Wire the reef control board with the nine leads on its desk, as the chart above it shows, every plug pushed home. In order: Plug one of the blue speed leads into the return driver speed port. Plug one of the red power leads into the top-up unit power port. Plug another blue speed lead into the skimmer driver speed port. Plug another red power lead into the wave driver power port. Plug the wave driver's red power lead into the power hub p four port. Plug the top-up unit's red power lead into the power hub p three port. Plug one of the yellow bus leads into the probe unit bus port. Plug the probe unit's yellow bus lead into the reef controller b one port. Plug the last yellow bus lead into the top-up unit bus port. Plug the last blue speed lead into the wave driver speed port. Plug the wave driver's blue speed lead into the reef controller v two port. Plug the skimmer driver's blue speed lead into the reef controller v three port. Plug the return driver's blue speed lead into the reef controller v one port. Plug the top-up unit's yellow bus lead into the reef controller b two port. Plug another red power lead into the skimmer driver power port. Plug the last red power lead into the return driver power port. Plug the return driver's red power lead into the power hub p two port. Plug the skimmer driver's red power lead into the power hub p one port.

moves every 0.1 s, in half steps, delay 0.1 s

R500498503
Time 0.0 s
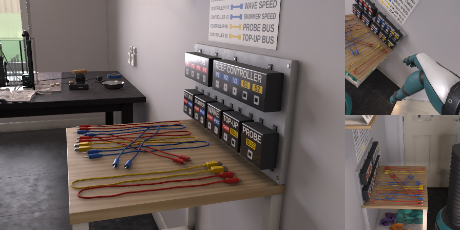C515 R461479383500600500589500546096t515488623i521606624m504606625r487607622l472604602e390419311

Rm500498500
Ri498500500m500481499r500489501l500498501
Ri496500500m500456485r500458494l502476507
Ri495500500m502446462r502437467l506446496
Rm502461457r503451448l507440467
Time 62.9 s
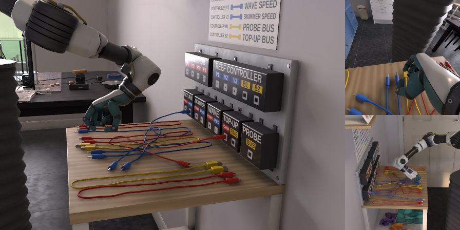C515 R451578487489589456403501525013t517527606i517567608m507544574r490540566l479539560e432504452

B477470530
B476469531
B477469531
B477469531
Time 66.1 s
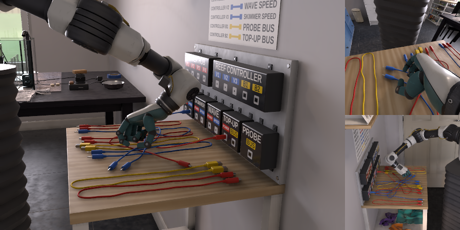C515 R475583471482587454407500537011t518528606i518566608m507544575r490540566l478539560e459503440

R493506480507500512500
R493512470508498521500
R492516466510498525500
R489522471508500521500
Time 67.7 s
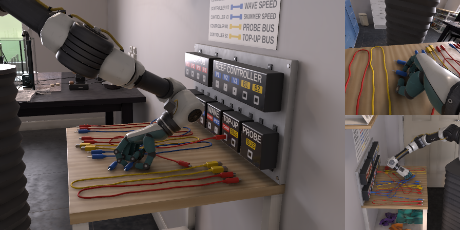C515 R475594461480587456405493531011t518529605i518566608m507544575r490540566l478539560e453515440

R496498501497502490500t498497502
hold
R494498502500504500500
hold
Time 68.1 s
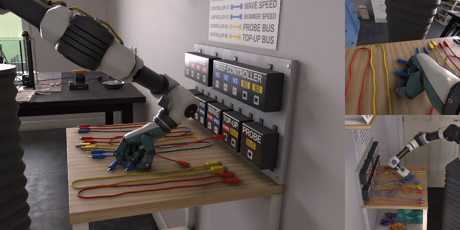C515 R476594461486588454405501531012t517527606i518566608m507544575r490540566l478539560e454511438

hold
Rt500504500i501495500
Rt500505500
Ri500495500
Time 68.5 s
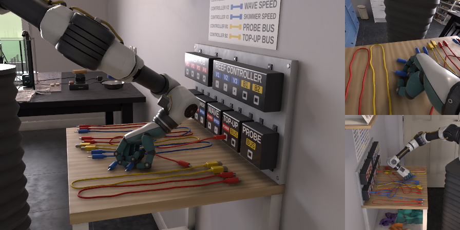C515 R476594461486588454405501532010t517528607i518563608m507544575r490540566l478539560e454511438

Rt500503500i500495500
Ri500495500
Rt500502500i501495500
Rt500499500i500499500
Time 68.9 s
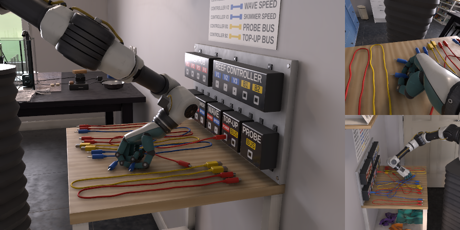C515 R476594461485588454405501532004t518532607i518558608m507544575r490540566l478539560e454511438

Rt500506497i501494497m500500498r500500498l501500499
Rt501513494i502489493m500500497r500500497l501500497
Rt501516492i503486491m500500497r500500497
R496496501t501511495i502490495m500500497r500500497l501500497
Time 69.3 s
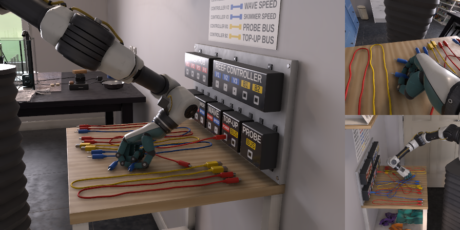C515 R476594461485588454405501532001t518533606i519556607m507544573r490540565l479539558e454511438

R496488501t500512494i502489494m500500497r500500497
R497476500t500511495i502490495m500500497r500500497l500500498
R500466503t500506496i500494497m500500497r500500497l500500498
R500458507m500500497l500500498
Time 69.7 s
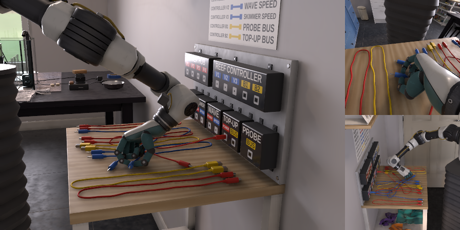C515 R475592461485588454405501532001t517534607i521556607m507544568r490540561l479539555e455508437

R501448512m500500497r500501497l500501498
R502442513m500500497l500501498
R503460510t501507496i501493496m500500497
R499480506t501506497i501493497m500501498r500501499l500501499
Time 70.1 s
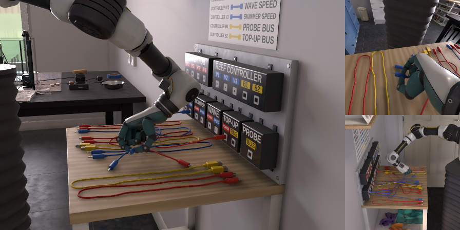C515 R476583463486587454405501531001t518534606i519556607m507544564r490541557l479540552e461494439

R496494501l500501499
Rr499501499
Rr499501499
hold
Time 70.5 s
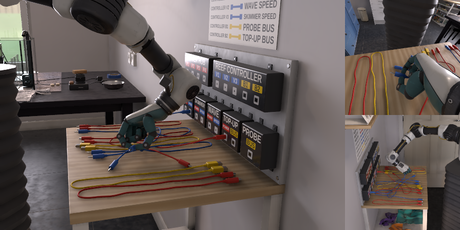C515 R476582463485588454405500532002t518534607i519556608m507545563r490542556l478541551e462491440

hold
R496494498
hold
hold
hold
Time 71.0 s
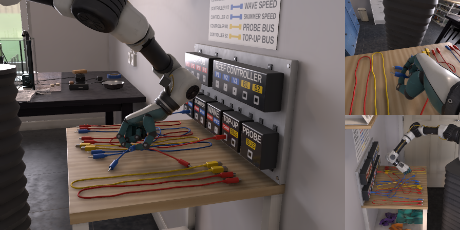C515 R476582463485587454405501532002t518534607i519556608m507545563r490542556l478541551e462491440

hold
hold
hold
hold
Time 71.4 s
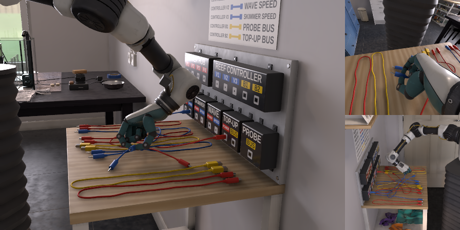C515 R476582463485588454405500532002t518534607i519556608m507545563r490542556l478541551e462491440

hold
R483482520493502500500
R467468544486504498500
R452452563475506493500
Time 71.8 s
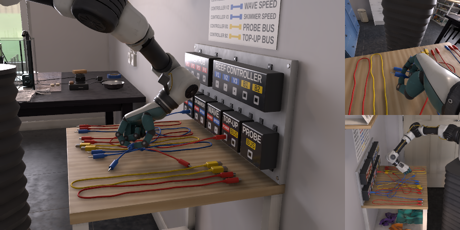C515 R475581464485587453405501532002t519534607i519556608m507545563r490542556l478541551e462491440

R443444571468508486500
R445450567461512474500
R452462557460516462500
R462478550463526453500t500508496i501492495r500501500
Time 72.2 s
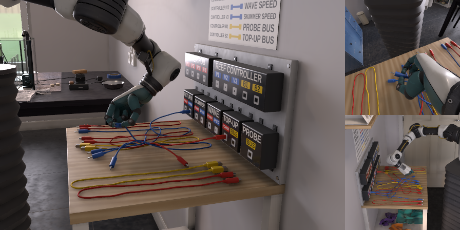C515 R466571477489576436408517535002t519534607i519556608m507545563r490542556l478541551e462492441

R474490549467536448500t500509495i501490494
R482496550472548448500t501511494i502489493
R487494557477556455500t501512493i503488493
R494486564482564469500t501514492i503487492
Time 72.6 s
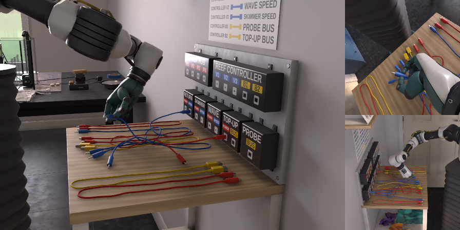C515 R460568488494560420435558549001t519534606i519556607m507545563r490543556l478542551e458507442

R497476571486572481500i503486491
R504460574487574492500t501514492
R508450576486576498500t501513493i503488492
R513452572485574493500t500509496i502491495m500501499r500501499
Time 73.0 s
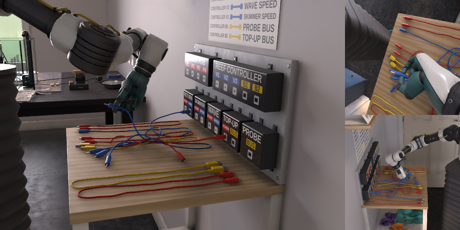C515 R459562502462554425471570565001t519534606i519556607m507545563r490543556l478542551e456515448

R514466564481570484500t499506497i501494497
R515484554480566473500t500506497
R516502545478564464500t500507496i500493496
R518516539480560455500t501508496i502491495
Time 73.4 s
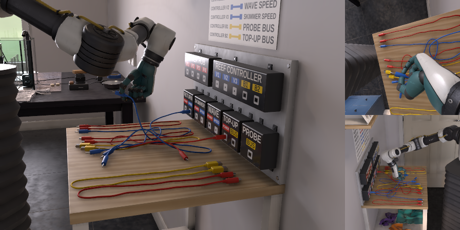C515 R462557515436553444513579560002t518534607i519556608m507546562r490544556l478541551e458516453

R519522533483558453500t501510495i502490494
R521522532489558451500t501511494i502488493m500499501
R524518530495558449500t501513493i503487492
R526512528499558448500t501515492i502486491
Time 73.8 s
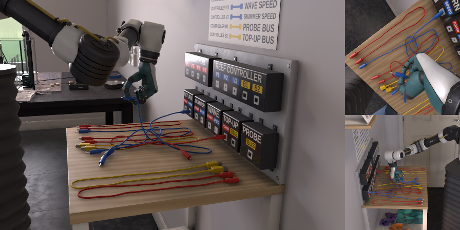C515 R467562523437569465558572537001t518534607i521556608m507545563r490544556l478541551e454522455

R526506526503558450500
R527498523509560451500
R527492517513560453500
R528484514517560455500
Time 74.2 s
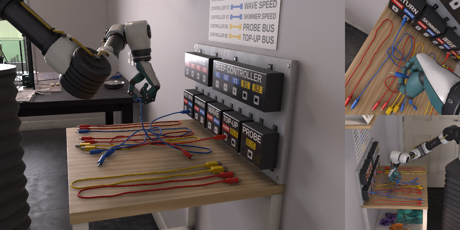C515 R473564529455589492589546507001t518534606i519556607m507545563r490544556l478541551e449530456

R527478510520560456500
R526472506523558456500
R527470500524560458500
R527468493526560461500
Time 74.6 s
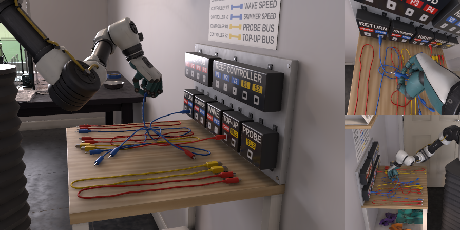C515 R481560531485597518594519473001t518534606i519556607m507545563r490544556l478541551e441538457

R526466488526560461500
R528468484527560463500
R529474482526562464500
R532486479522562466500
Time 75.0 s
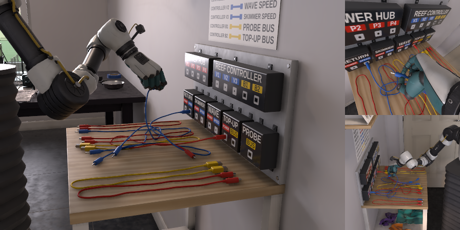C515 R488554529522591535578505438001t518534606i519556607m507545563r490544556l478541551e434545460

R536502481517562473500
R543524488509558481500
R550546493501554492500
R552566497495546504500t502513493i502488492
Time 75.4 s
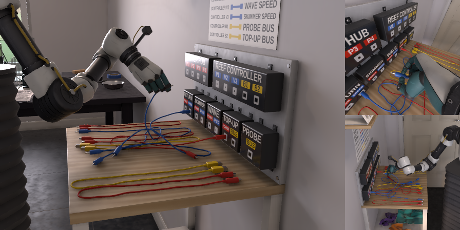C515 R497556525550582528546502411001t518534606i519556607m507545563r490544556l478541551e428549469

R552578499492536513500t502514492i502487491
R554586503493526515500i502486491
R554586505494518512500
R545570507
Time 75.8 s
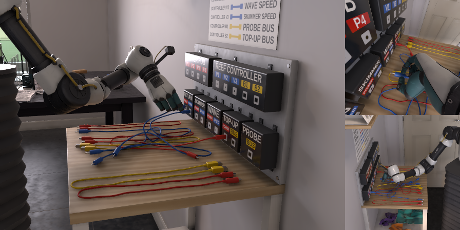C515 R509573525549586512524500403001t518534606i520555607m507545563r490544556l478541551e429548482

R531548509500502503500
R516522505
R504504502
Rt502513493i502488492
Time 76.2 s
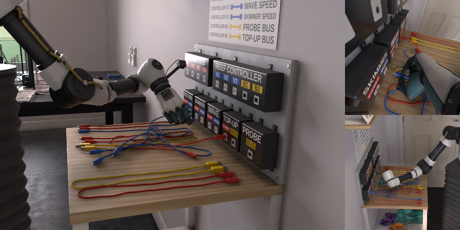C515 R515582526547588510521500402001t518534606i520555607m507545563r490544556l478541551e431545489

Rt501508496i501492495m500501499
Rt501506497i501494497
hold
hold
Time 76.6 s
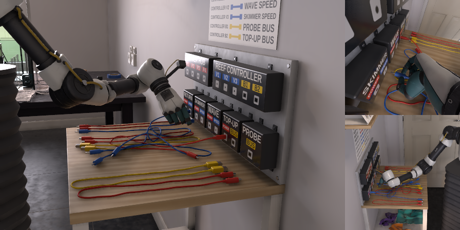C515 R515582526547587511522500402002t519534607i519556607m507546562r490544556l478541551e431546489

R499496498
hold
hold
hold
R506494501500494500500
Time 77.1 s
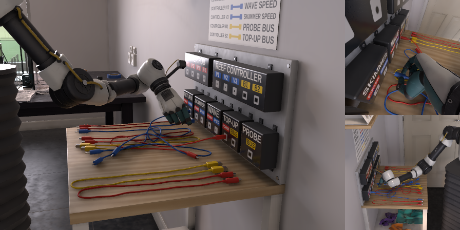C515 R515582526547587511522500402002t519534607i519556608m507546562r490544556l478541551e431546489

R512490503499488498500
R518490504
R515494504500496500500
R511494505
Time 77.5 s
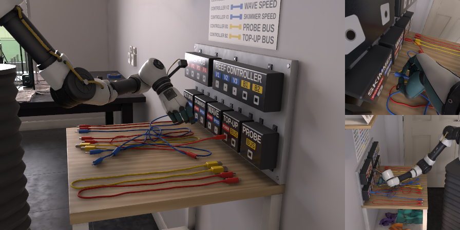C515 R518581527547587513527499404002t519534607i519556608m507546562r490544556l478541551e432545488

R505492506
R505492506i501492496m500499501
R506496505t501508496i502491495
R507498502t501510495i502490494
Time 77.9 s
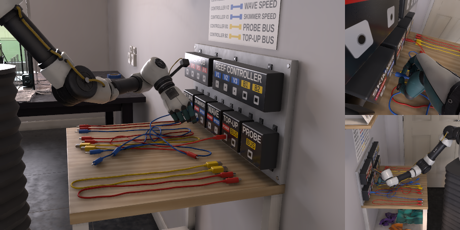C515 R519581528547588513527500404001t518534606i519556607m507545563r490544556l478541551e433544489

Rt502511495i502488493
Rt503512494i502487491
Rt504514493i503486491
hold
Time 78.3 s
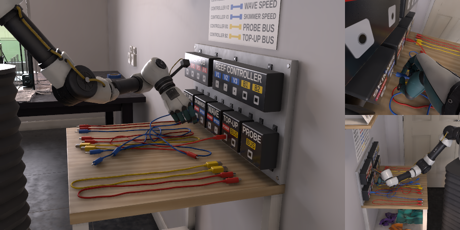C515 R519581528547588513527500404001t517534606i519556607m507545563r490544556l478541551e433544490

R498496501
R490496497
R484498495
R481500491t502512494i502487492
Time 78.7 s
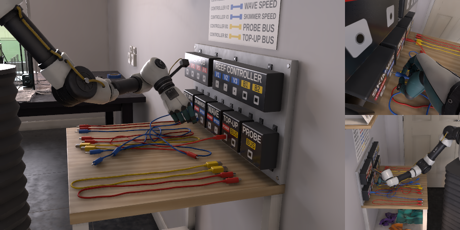C515 R518581527547587513527500404001t518534606i519556607m507545563r490544556l478541551e432544489

R484500495t502507497i502491495m500501499
R489500495t501505498i500493496
hold
hold
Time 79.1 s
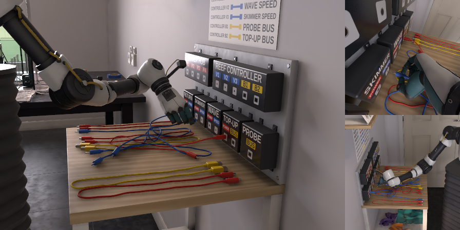C515 R516582526547587513527500404002t518534606i519556608m507546562r490544556l478541551e431546487

hold
R505494504500496500500
R510494507500494500500
R513494508
R511496505
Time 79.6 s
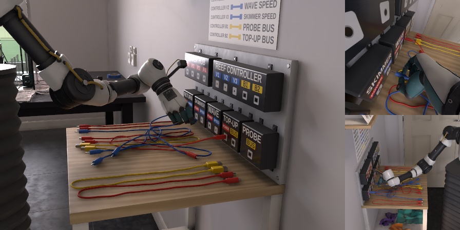C515 R517582527546587514529500404002t518534607i519556608m507546562r490544556l478541551e432545487

R508494504
R505492504
R504490502
R506492501t501506497m500499501
